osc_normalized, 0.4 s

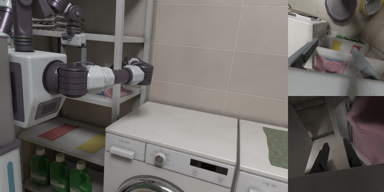R 634 81 190, 0 95 -30, 0 -30 -95, 42. L 309 -10 289, 0 0 -100, 0 100 0, 104. Camera -540 -722 445, 90 36 -26, 39 -92 8

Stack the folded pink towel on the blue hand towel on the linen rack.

[0.001, -0.020, 0.007, 0.007, -0.001, 0.000, 0.20, 0.000, 0.000, 0.000, 0.000, 0.000, 0.000, -1.00]
